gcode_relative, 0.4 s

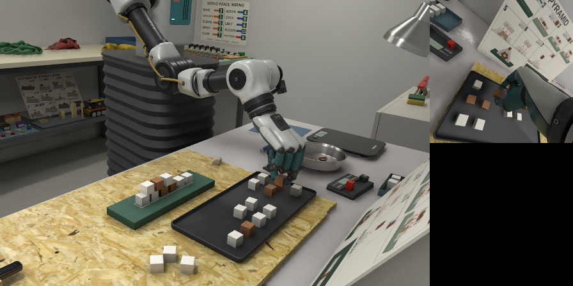R 679 -202 73, 0 0 -100, 100 2 0, 6, tips 15 31 124, 16 61 125, 7 44 69, -10 40 61, -21 39 55. Base. Camera 1059 -803 399, -65 67 -35, 70 71 6

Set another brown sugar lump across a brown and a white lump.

G91 G1 X-67.1 Y-65.0 Z21.5 A0.0 B0.1 C3.0 S0.0
M100 (thumb) 0.0 -5.1 1.0
M100 (index) -0.7 3.5 1.4
M100 (middle) 0.1 0.2 -3.8
M100 (ring) 0.1 0.9 -2.9
M100 (little) -0.2 1.3 -2.3
